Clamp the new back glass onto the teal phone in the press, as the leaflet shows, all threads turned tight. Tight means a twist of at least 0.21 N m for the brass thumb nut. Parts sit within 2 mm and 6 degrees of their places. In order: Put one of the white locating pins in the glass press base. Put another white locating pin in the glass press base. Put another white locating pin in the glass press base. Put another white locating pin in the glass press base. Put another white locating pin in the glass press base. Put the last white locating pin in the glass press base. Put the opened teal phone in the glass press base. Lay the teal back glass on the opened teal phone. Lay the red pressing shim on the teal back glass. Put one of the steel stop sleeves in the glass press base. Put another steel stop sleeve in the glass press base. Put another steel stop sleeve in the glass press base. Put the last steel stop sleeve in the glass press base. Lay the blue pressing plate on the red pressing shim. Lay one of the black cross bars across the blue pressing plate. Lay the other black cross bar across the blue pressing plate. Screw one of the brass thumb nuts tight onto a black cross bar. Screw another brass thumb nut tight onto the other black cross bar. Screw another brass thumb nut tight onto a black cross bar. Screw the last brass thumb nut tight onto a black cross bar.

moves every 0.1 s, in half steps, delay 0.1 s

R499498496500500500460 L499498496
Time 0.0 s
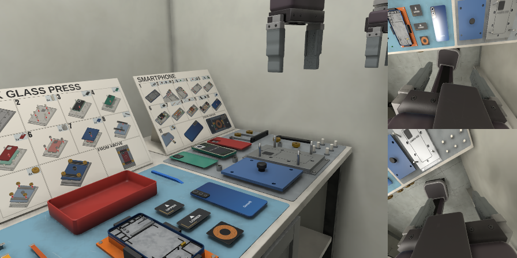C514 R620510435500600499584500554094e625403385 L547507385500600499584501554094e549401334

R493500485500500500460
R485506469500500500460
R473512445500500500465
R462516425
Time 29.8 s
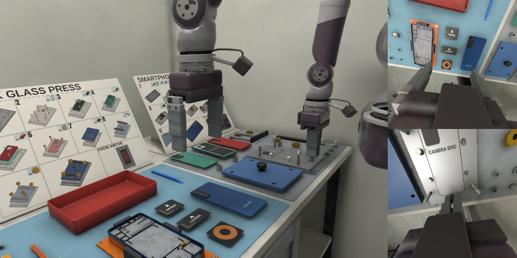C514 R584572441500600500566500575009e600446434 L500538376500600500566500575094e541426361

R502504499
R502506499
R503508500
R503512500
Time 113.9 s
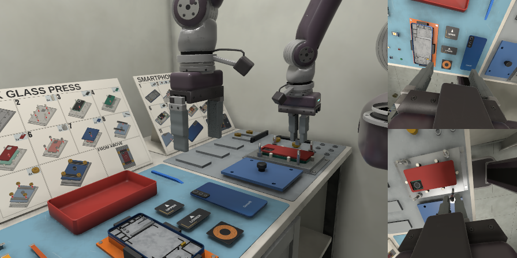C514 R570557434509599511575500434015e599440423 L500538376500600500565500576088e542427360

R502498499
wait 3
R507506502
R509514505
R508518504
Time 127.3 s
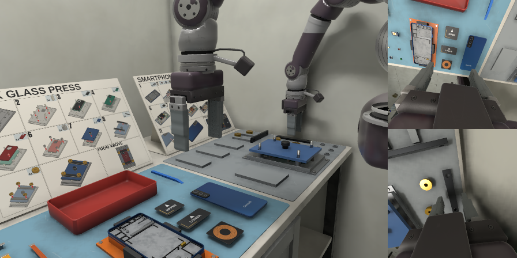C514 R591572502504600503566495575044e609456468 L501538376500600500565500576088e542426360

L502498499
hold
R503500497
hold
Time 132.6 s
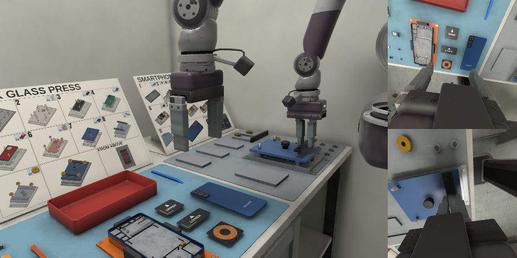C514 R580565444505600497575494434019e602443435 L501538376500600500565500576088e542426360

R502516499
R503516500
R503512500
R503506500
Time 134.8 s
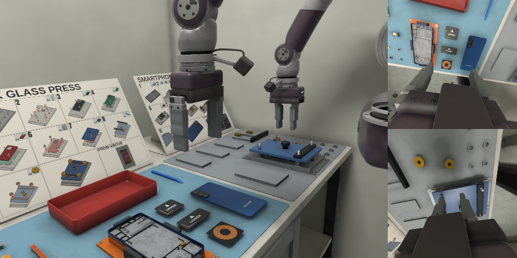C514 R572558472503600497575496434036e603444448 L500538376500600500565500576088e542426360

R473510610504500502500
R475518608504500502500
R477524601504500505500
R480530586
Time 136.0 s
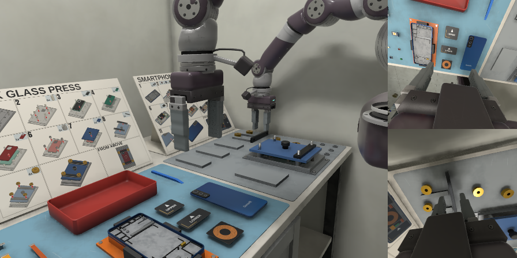C514 R562570511500600499575499434036e596468471 L501538376500600500565500576088e542426360

hold
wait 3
R500506497501500502486
R500514497
R499520496
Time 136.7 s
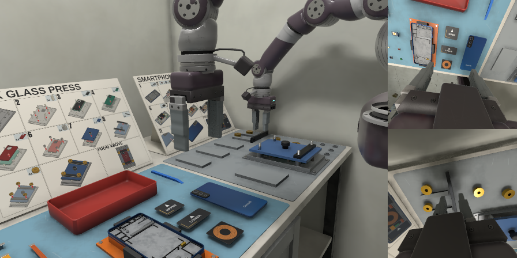C514 R562571511500600500575500434022e596468471 L501538376500600500565500576088e542426360

R497522497
R499518498
R502512499
hold
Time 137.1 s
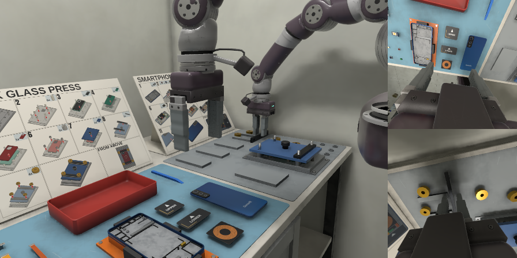C514 R561576511500600500575500434022e595471471 L501538376500600500565500576088e542426360

hold
R502498499
hold
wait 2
R502498499500500500478
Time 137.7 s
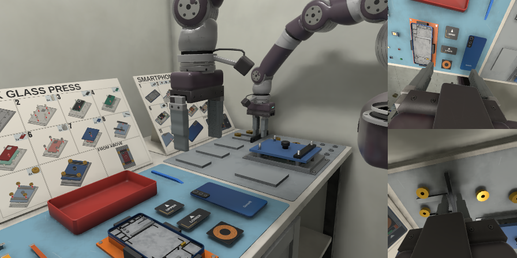C514 R561577511500600500575500434022e595472472 L501538376500600500565500576088e542426360

hold
hold
hold
R503496497
R502490493
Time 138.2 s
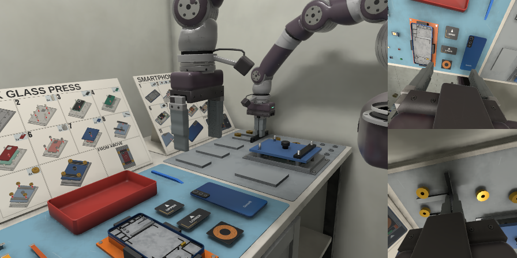C514 R561577511500600500575500434007e595472472 L501538376500600500565500576088e542426360

R503488485
R506488472
R505492462
R506496454
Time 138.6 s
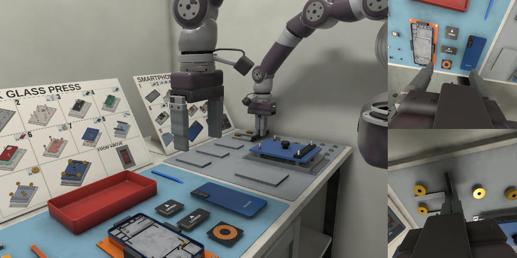C514 R562575508499600500575501434007e595469470 L501538376500600500565500576088e542426360

R506500457
R507504464
R506506472
R503508485
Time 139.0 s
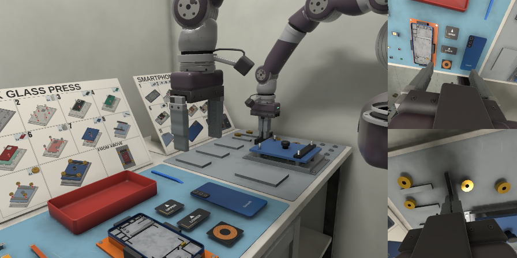C514 R563575499500600500575500434007e595465466 L501538376500600500565500576088e542426360

R501506494
R502502499
hold
hold
R502500499500500500510
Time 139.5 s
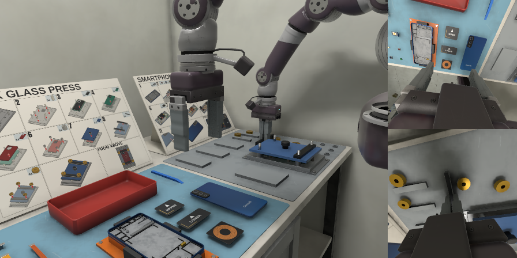C514 R563576497500600500575500434007e595465465 L501538376500600500565500576088e542426360

R502500499500500500508
hold
hold
R501498502
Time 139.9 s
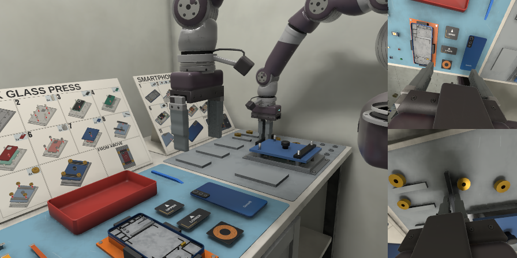C514 R563577497500600500575500434015e595466465 L501538376500600500565500576088e542426360

R500498503
R497496503
R497496503
R497496503
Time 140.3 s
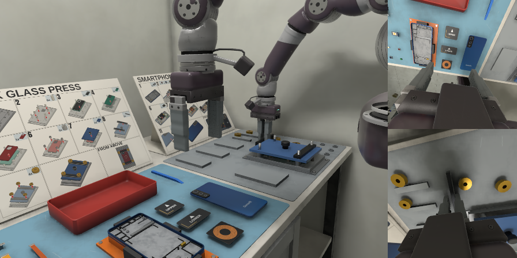C514 R562576498500600500575500434015e594466465 L501538376500600500565500576088e542426360

R495496504
R495496504
R498500504
R498502504
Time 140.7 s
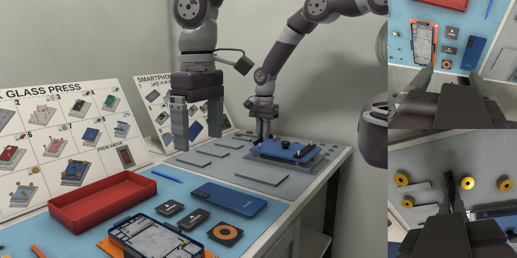C514 R561576499500600500575500434015e594466466 L501538376500600500565500576088e542426360

R497502503
R498500501
R498500501
R497498503
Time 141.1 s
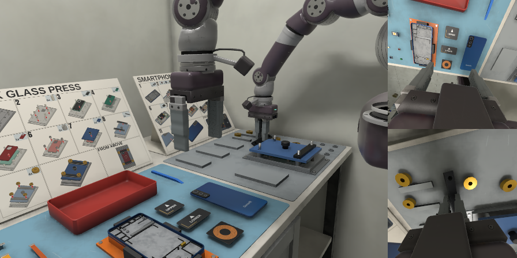C514 R560577500500600500575500434015e594467466 L501538376500600500565500576088e542426360

hold
R500496500
hold
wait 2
R502498499500500500519
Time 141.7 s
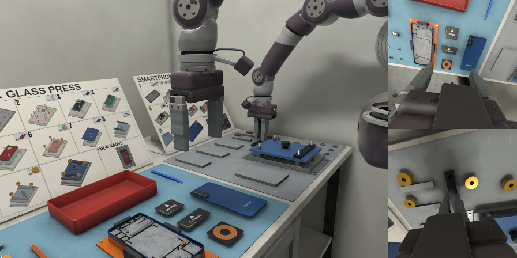C514 R560576500500600500575500434015e593468466 L501538376500600500565500576088e542426360

hold
hold
hold
R503498497
R506500495
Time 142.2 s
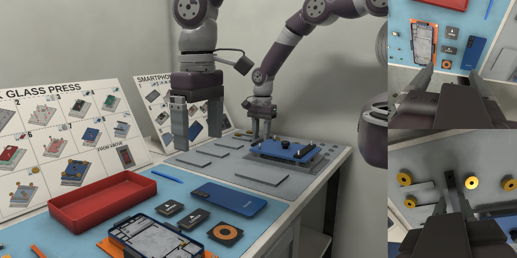C514 R560576500500600500575500434034e593468466 L501538376500600500565500576088e542426360

R506502495
R505506496
R503508497
R502506499
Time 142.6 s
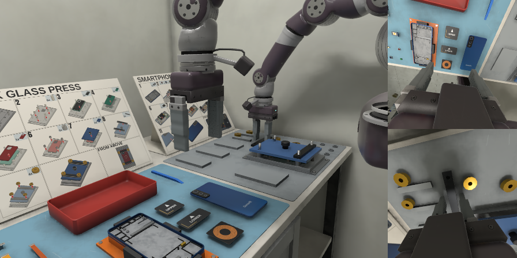C514 R560578499500600500575500434034e593468466 L501538376500600500565500576088e542426360

R502504499
hold
hold
hold
R503498500500498500479
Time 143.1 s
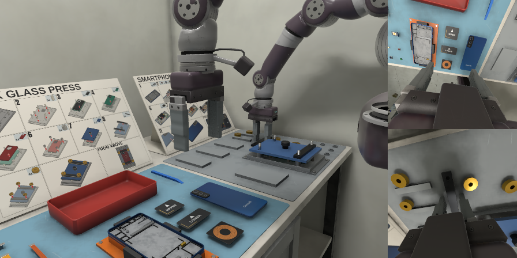C514 R560579499500600500575500434034e593469466 L501538376500600500565500576088e542426360

hold
hold
hold
R502490499500502500492
R500478497
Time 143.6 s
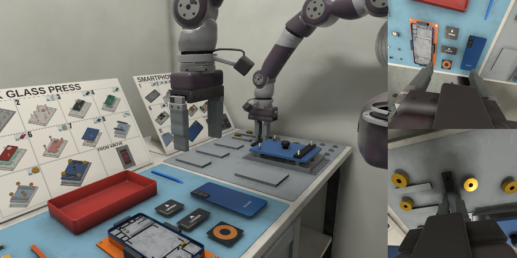C514 R560579499500600500576500435019e593469466 L501538376500600500565500576088e542426360

R500460487
R499446470
R496442444
R492448421
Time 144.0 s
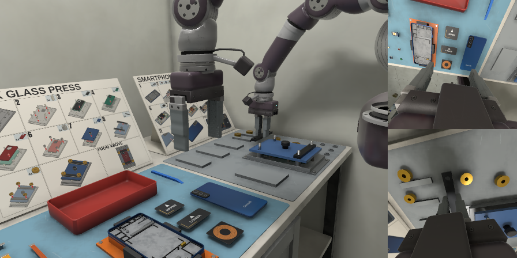C514 R560571497500600500575500434019e594462463 L501538376500600500565500576088e542426360

R490460405
R490470400
R491478407
R492486421
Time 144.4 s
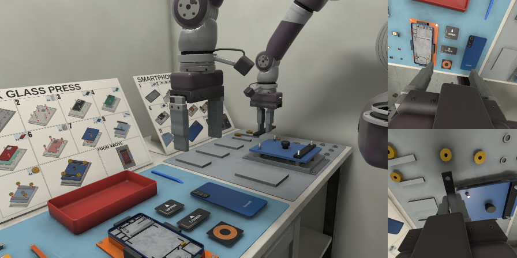C514 R558562478500600501575501434019e595451451 L501538376500600500565500576088e542426360

R493492438
R497498456
R498504473
R500508487
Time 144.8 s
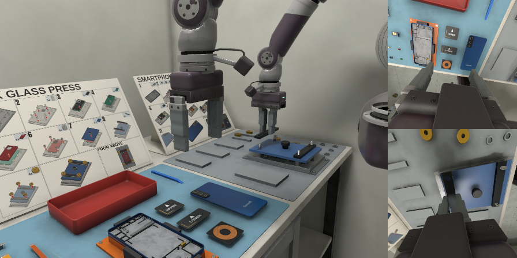C514 R556561465500600500575500434019e594448444 L501538376500600500565500576088e542426360

R502508496
hold
hold
hold
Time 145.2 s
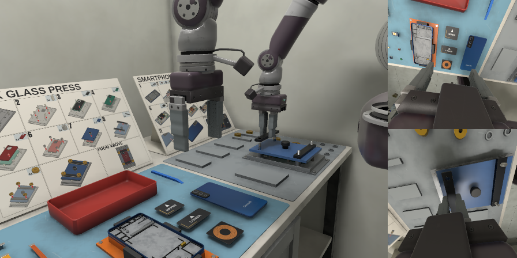C514 R556562463500600500575500434019e593449443 L501538376500600500565500576088e542426360

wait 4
R503504500
R506508501
R506508501
R503504500
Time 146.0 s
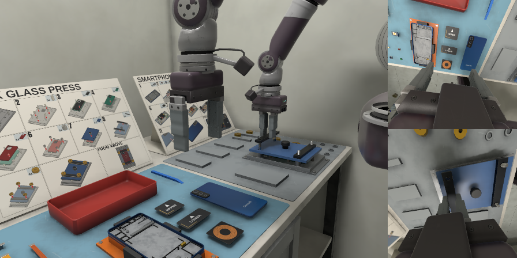C514 R556563464500600500575500434019e593449444 L501538376500600500565500576088e542426360

R502504499
R502506499
R503510500
R503514500
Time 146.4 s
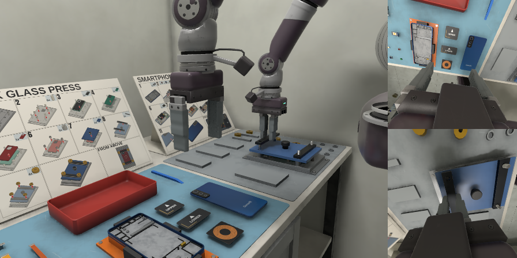C514 R557565464500600500575500434019e593450444 L501538376500600500565500576088e542426360

R502516499
R502516499
R502512499
R503506500
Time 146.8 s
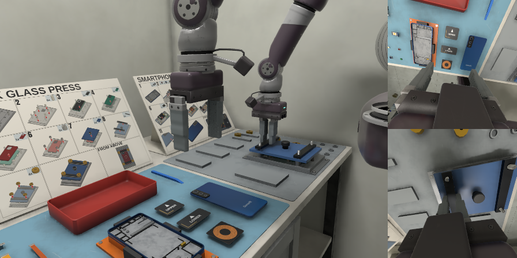C514 R557569463500600500575500434019e591453445 L501538376500600500565500576088e542426360

hold
hold
R503500500500498500521
hold
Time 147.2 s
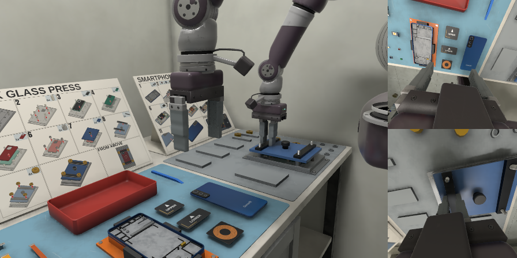C514 R557569464500600500575500434019e591453445 L501538376500600500565500576088e542426360

hold
R502498499
R502496499
R507480502500488500500
R516466507500472500500
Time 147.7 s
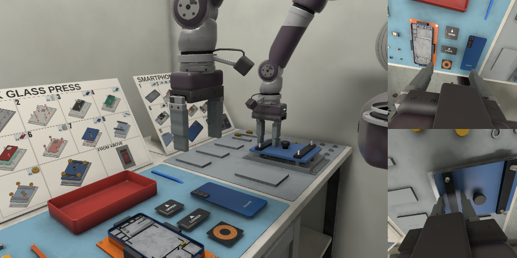C514 R557569464500600500577500436040e591453445 L501538376500600500565500576088e542426360

R528466516501448502500
R539474522502424499500
R543482524502410499500
R544490526502406499500
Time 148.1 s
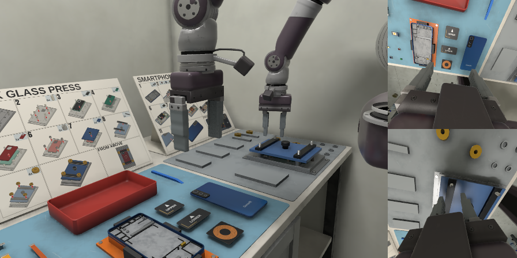C514 R563563467500600500597500475040e596448445 L501538376500600500565500576088e542426360

R546496527502406499500
R546498527502406499500
R547502526502404499500
R546504525502404499500e524504514 Le498500501
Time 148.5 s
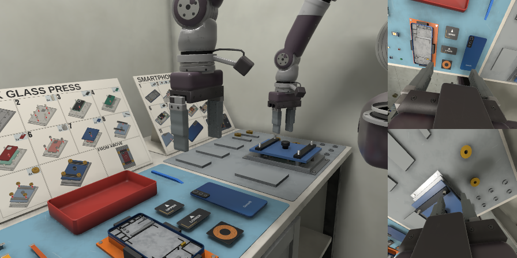C514 R572562473499600500590501544040e602446448 L501538376500600500565500576088e542426360

R546510525502406499500
R544514526503408497500
R540518524503416497500
R534522519502428499500
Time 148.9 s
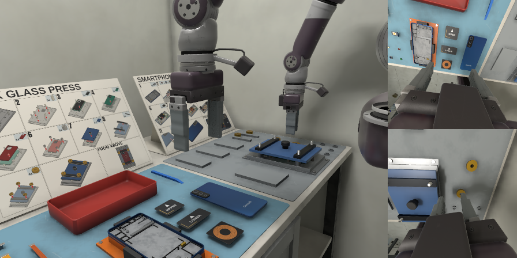C514 R581565479499600500541500591040e606447452 L501538376500600500565500576088e542426360

R527524514502446499500
R519524510502462499500
R512522506502478499500
R507516502502490499500
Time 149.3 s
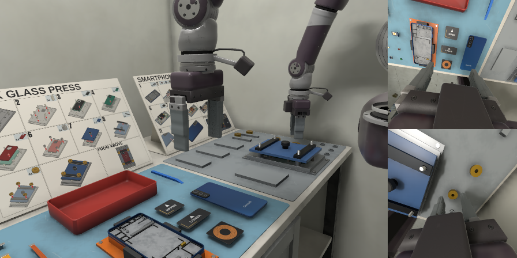C514 R586570482500600500506500600040e608450456 L501538376500600500565500576088e542426360

R503508500
R502502499
R502500499500500500500
R502498499
hold
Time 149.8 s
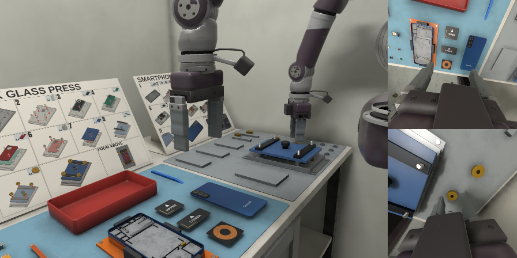C514 R586572482500600500503500600040e607452458 L501538376500600500565500576088e542426360

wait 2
R500506497
R499516498
R500522500
R502524499
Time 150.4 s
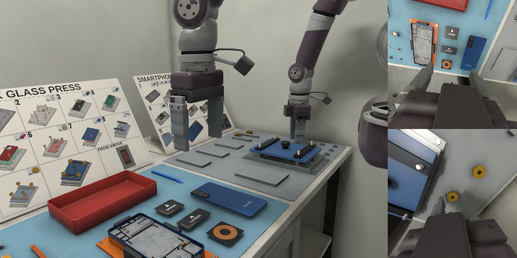C514 R586574482500600500503500600040e606453458 L501538376500600500565500576088e542426360

R502518499
R502512499
R502506499
hold
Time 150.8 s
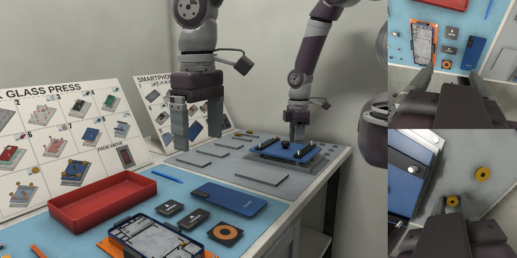C514 R586578482500600500503500600040e605456460 L501538376500600500565500576088e542426360

hold
hold
R502498499500500500476
hold
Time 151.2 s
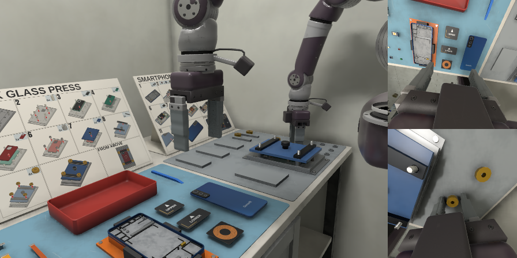C514 R586578482500600500503500600038e605457460 L501538376500600500565500576088e542426360

hold
hold
R502490499
R502476499501498502500
R495464497501482502500
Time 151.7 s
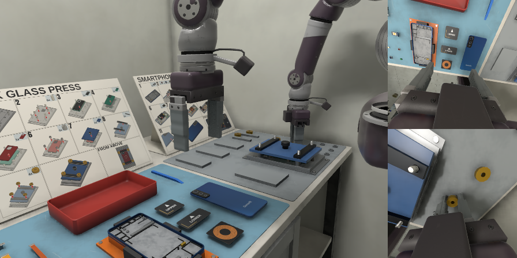C514 R586577482500600500503500600027e605456460 L501538376500600500565500576088e542426360

R488458492500456500500
R480460491499434498500
R474464490499420498500
R473470489500414500500
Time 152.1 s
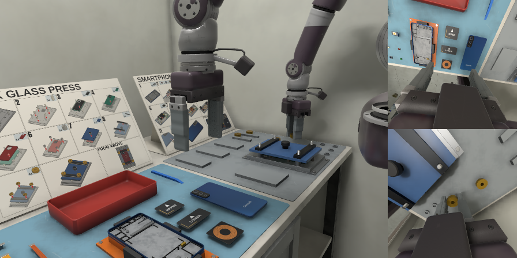C514 R583569480500600500466500594027e606450456 L501538376500600500565500576088e542426360

R473474489500412500500
R474476487500412500500
R473478486500412500500
R473480489501412502500
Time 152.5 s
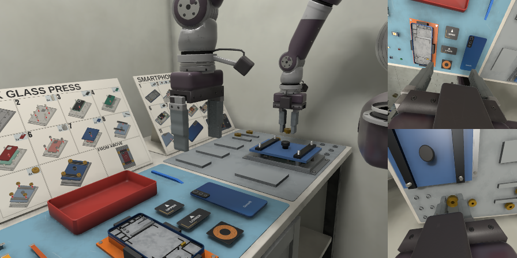C514 R576563478500600500416500554027e604447452 L501538376500600500565500576088e542426360

R473482489501412502500
R473482489500412500500
R474482487500412500500
R477486488500420500500
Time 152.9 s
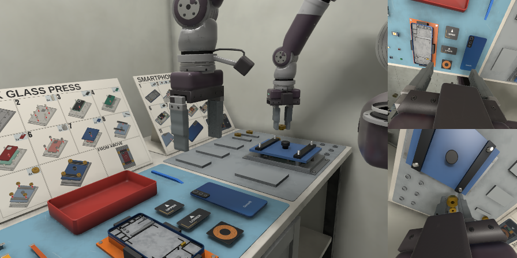C514 R570560476500600500400500491027e602446450 L501538376500600500565500576088e542426360

R480488491501434502500
R485490494500448500500
R489492496500462500500
R493494495500474500500
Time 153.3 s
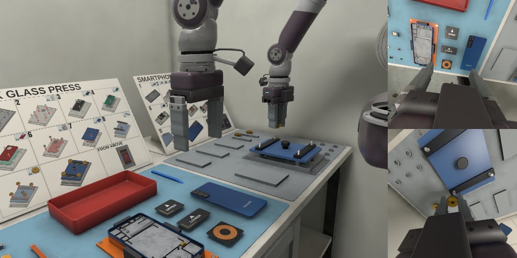C514 R566558474500600500415500447027e601445448 L501538376500600500565500576088e542426360

R497496497501482502500
R499496498501490502500
R502498499500496500500
R502498499
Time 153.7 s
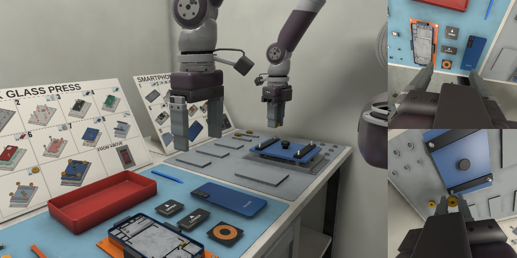C514 R565557474500600501422500437027e600445447 L501538376500600500565500576088e542426360

hold
hold
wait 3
R504512499
R504524499
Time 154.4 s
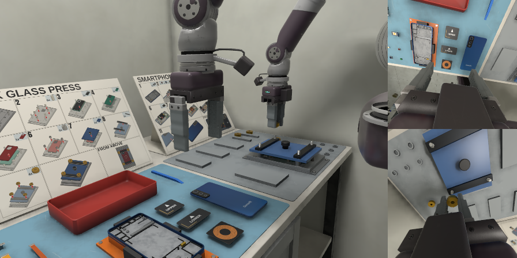C514 R565557474500600500422500437027e600445447 L501538376500600500565500576088e542426360

R504528499
R502522499
R502514499
R502508499
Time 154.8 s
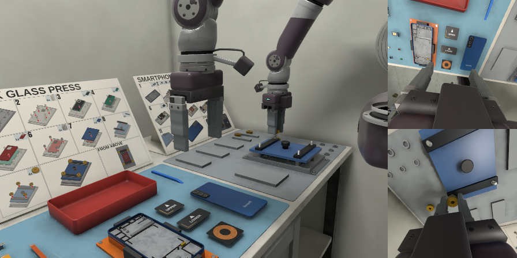C514 R565563473500600500422500437027e598448449 L501538376500600500565500576088e542426360

R502504499
R502504499
R503506500
R503506500
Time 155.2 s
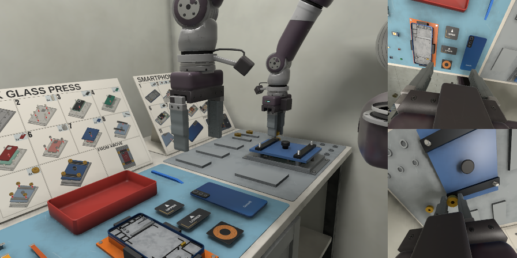C514 R565565473500600500422500437027e598450449 L501538376500600500565500576088e542426360

R502504499
R502504499500506500500
R502502499498546501500
R502500499498588501500
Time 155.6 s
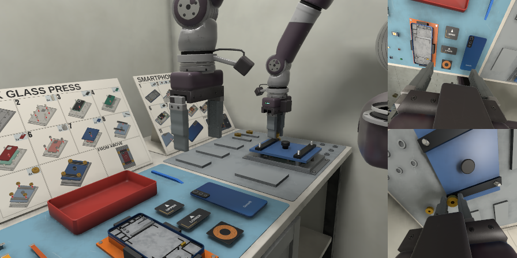C514 R565566473500600500419500442027e597451450 L501538376500600500565500576088e542426360

R502500499498606501500
R502500499498610501500
R502500499498612501500
R502500499498612501500
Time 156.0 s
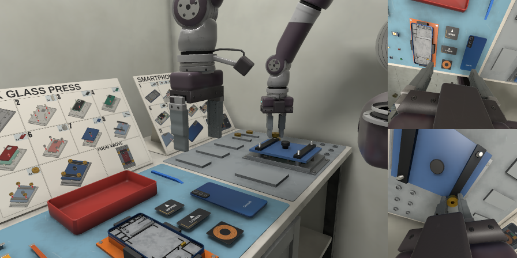C514 R565566473500600500401500517027e597451450 L501538376500600500565500576088e542426360

R503500497500610503500
R504500499500610503500
R504500499498612501500
R504500499498612501500
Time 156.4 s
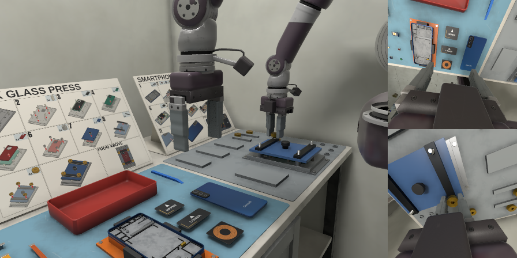C514 R565566474500600500446500584027e597450450 L500538376500600500565500576088e542426360

R503498497498610501500
R503498497498610501500
R503498497498612501500
R503498497497612503500
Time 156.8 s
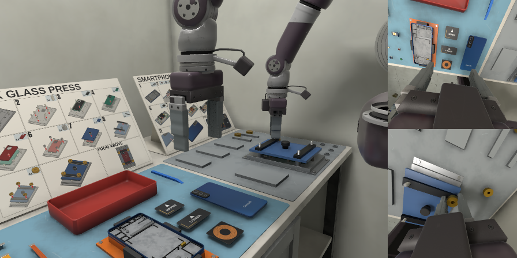C514 R565566474500600501525499597027e597450450 L501538376500600500565500576088e542426360

R503498497497610503500e504506499 Le497500500
R503498497498610501500
R503498497498612501500
R503498497497612503500
